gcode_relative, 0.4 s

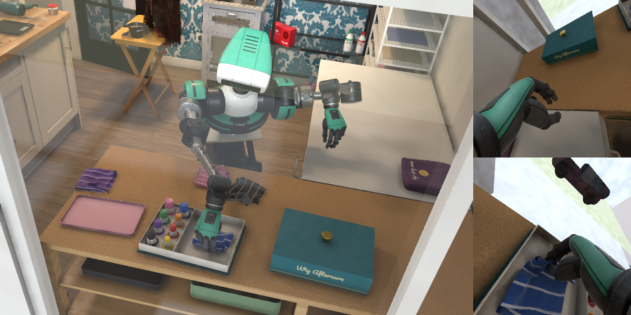R 832 -238 829, 1 -1 -100, 89 -45 1, 0, tips 15 41 123, 25 53 125, 5 53 124, -10 42 56, -22 42 51. L 492 278 990, -1 -1 -100, -100 -7 1, 24, tips 15 -27 124, 24 -66 125, 6 -66 125, -10 -40 66, -22 -39 59. Base. Camera 1880 -451 1993, -78 20 -59, 20 98 7

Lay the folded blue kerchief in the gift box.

T1 G91 G1 X3.7 Y-1.5 Z1.9 A-0.9 B-1.7 C0.0 S0.0
T1 M100 (thumb) -1.9 -21.9 7.4
T1 M100 (index) 1.8 16.0 3.3
T1 M100 (middle) 1.1 16.2 4.7
T1 M100 (ring) 0.1 -1.2 3.4
T1 M100 (little) -0.3 -1.0 2.6
T2 G91 G1 X0.0 Y0.0 Z0.0 A0.0 B0.0 C0.0 S24.4
